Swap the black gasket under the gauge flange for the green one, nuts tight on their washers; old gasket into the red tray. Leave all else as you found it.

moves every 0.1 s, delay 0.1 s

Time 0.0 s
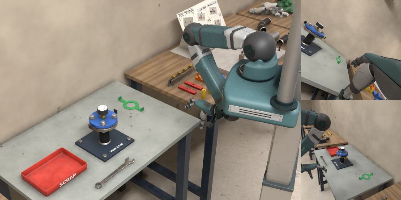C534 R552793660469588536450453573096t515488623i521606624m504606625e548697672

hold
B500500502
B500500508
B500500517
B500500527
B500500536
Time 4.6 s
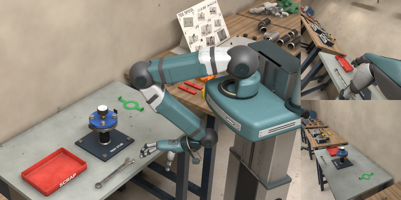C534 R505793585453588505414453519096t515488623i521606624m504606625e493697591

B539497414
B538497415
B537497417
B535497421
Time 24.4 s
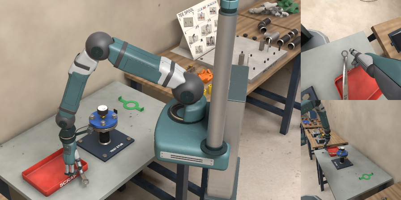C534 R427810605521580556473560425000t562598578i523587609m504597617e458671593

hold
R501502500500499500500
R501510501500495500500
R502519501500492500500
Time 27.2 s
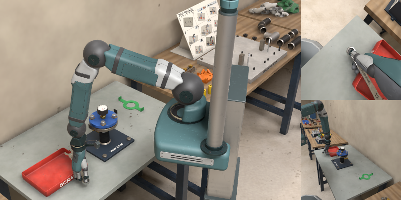C534 R438825607543580542443560444000t564596580i522566596m505566600e455681598

Ri500494495m500494494
Ri500495495
Ri500497497m500497497
Rm500498497
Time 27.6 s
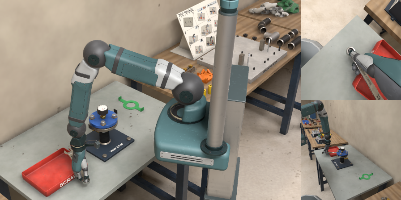C534 R438825607543580542444560444000t565595581i522562592m505559595e455681598

Rm500498498
hold
Ri500499499
R500495500
R500486500
R500472501500501500500i500499499
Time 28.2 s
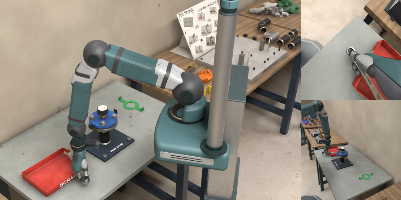C534 R438824607543580542444560444000t565595581i522562592m505557594e455681598

R500456503500503500500
R500444508500508501500
R501436514500515501500i500499499
R501434519500521500500
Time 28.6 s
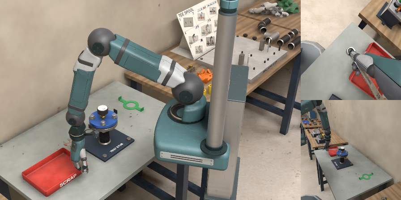C534 R438808608545580540441560447000t565595581i523563592m505557594e461667598

R501433522500524499500
R502439527500529499500
R503449535500537500500
R504463541500543500500
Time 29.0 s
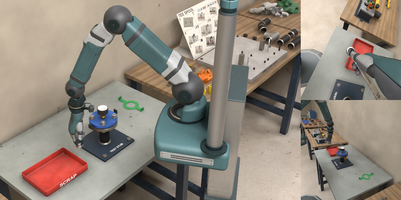C534 R439782616555580523426560469000t565595581i523563592m505557594e476649602

R504477543500545500500
R505489543500545500500
R506496543500545500500
R507499543500544500500
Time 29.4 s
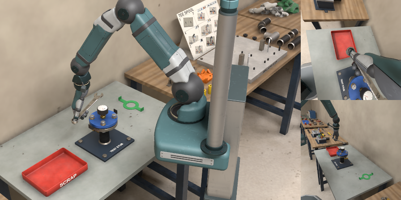C534 R441771632559580487422560518000t565595581i523563592m505557594e484644610

R507500543500544500500
R508501543500544500500
R509501543501544501500
R509500543501544501500
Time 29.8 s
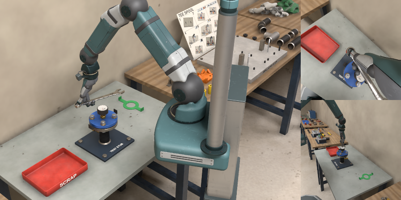C534 R443770648540579454448561560000t565595581i523563592m505557594e488647620

R509500542500543500500
R510501542500543500500
R510501542500542500500
R509501541501542500500
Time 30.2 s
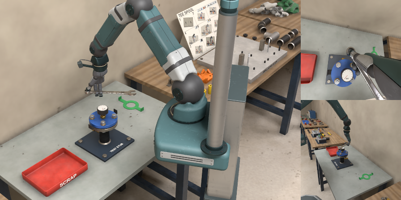C534 R446770665506580440493560579000t565595581i523563592m505557594e492649628

R509504540501542500500
R509506540501542500500
R509509541500542500500
R509512541500541500500
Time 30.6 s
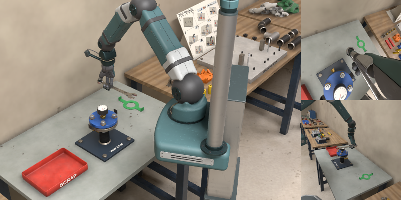C534 R449772682471580447539560570000t565595581i523563592m505557594e495653635

R509516540500541500500
R508519540500541500500
R508521540500541500500
R507521539500539500500
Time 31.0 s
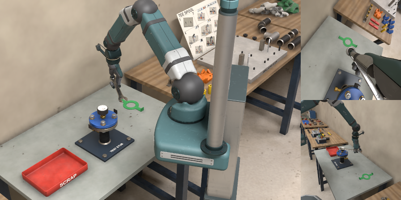C534 R452778700447580472571560537000t565595581i523563592m505557594e497661644

R506521537501537500500
R505517531501531500500
R504513522500522500500
R502507513500513500500i500498499
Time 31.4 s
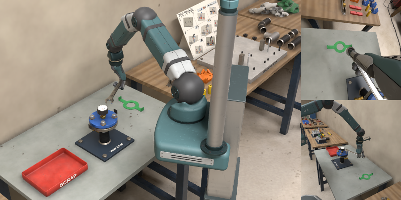C534 R454786716440580502580560497000t565595581i523563592m505557594e496672651

R501503505500506500500t499501499
R500499501
hold
hold
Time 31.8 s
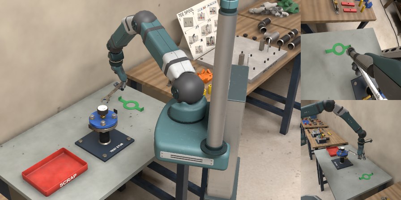C534 R454788720440580509579560488000t565595581i523563592m505557594e496676653

hold
R500508499500501500500
R501515497500502500500
R500518493499502500500
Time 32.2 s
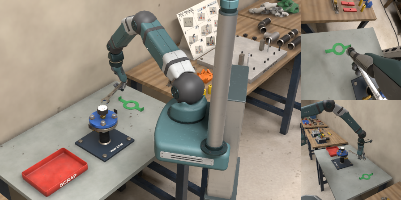C534 R454790719440580510579560487000t565595580i523563592m505557594e496676653

R499514489499502500500
R499508487
R499502487
R499500488
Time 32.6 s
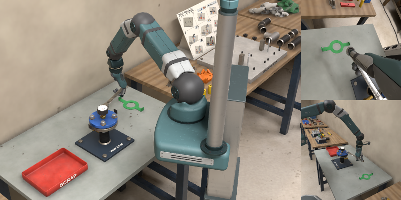C534 R454795715441580511578560485000t565595580i523563592m505557594e495678653

R499500489
R499500493
hold
hold
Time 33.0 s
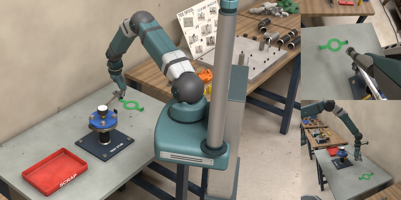C534 R454795712441580511578560485000t565595580i523563592m505557594e494676651

R493499500500495500500
R484499500500488500500
R474500500500481500500
R468500498499476500500
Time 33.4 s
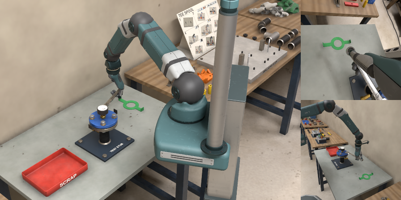C534 R450795712440580505580560494000t566595580i523563592m505557594e493677651

R465500495500473500500
R464500492500473500500
R464500489500472500500
R460500485500471500500
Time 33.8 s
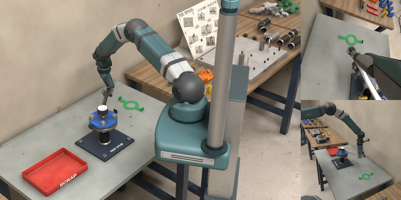C534 R438795710442580483577560522000t565596578i523564592m505557594e488683651

R461501480500471500500
R467500478500472500500
R477499481500477500500
R485500485500484500500
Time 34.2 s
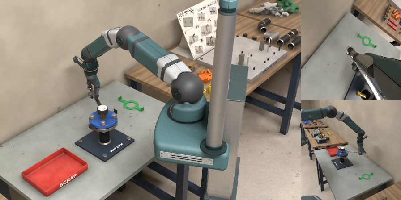C534 R423795702453580462562560550000t567594579i523563592m505557593e481689647

R492500491500491500500
hold
hold
hold
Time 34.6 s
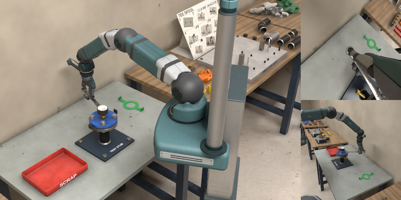C534 R420796700458580457556560557000t567594579i523563592m505557593e479691646

R496500504
R491499509
R487498513
R485495512
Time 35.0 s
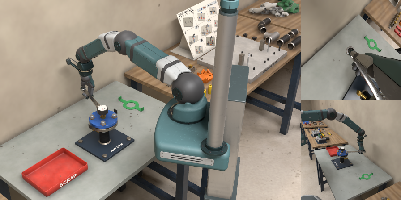C534 R418795702458580457556560557000t566595580i523563592m505557593e479694646

R484487501500499500500
R481479487500498500500
R475483472500496500500
R471495464500495500500
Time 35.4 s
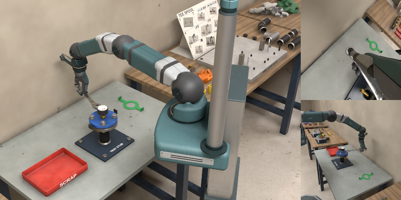C534 R410790701459580456555560558000t566595580i523563592m505557593e477698645

R474506468500496500500
R482509478500497500500
R492506489
hold
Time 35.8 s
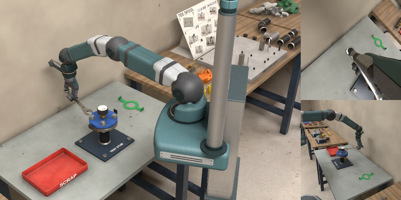C534 R401792689461580454551560561000t566595580i523563592m505557593e471697639

hold
hold
hold
R504500498500503499500
R508501496500505499500
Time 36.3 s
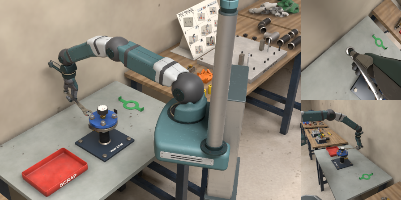C534 R401792689461580454552560561000t566595580i523563592m505557593e471697639

R510501494
R510500493
R510500492
R510499493
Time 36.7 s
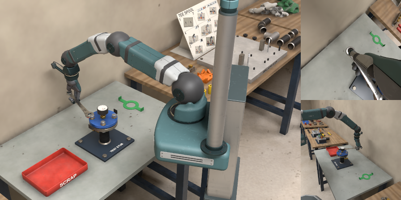C534 R405793686459580456554560559000t566595580i523563592m505557593e472692639

R506499496
hold
R501500499
hold
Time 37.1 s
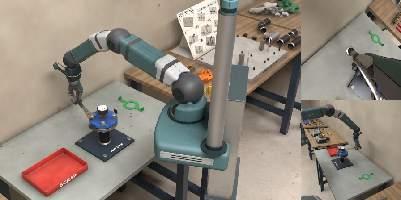C534 R407793685459580456554560559000t566595580i523563592m505557593e472688638

hold
R496500494500495499500
R492500487500489499500
R487500479500481500500
R484499472500476500500
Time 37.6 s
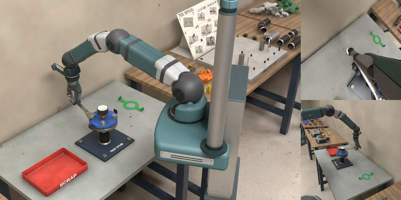C534 R405793683463580453550560562000t567595579i523563592m505557593e471688637

R485499467500473500500
R487500465500473499500
R491500464500473499500
R495499463500472500500
